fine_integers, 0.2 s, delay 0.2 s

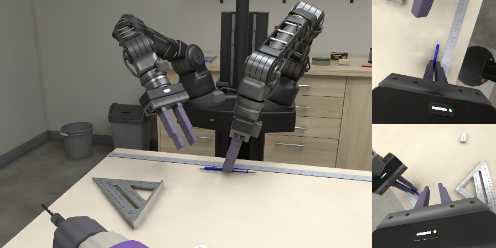R 697 -48 996, 33 54 -78, 82 -57 -5, 28. L 636 49 916, 2 -26 -96, -100 -6 0, 8. Camera 1526 162 1318, -92 -23 -31, -24 97 0
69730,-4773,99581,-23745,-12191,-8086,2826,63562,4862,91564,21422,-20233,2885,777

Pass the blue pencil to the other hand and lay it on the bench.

66065,-3544,99555,-20946,-15116,-7735,2826,63563,4863,91546,21431,-20240,2898,33
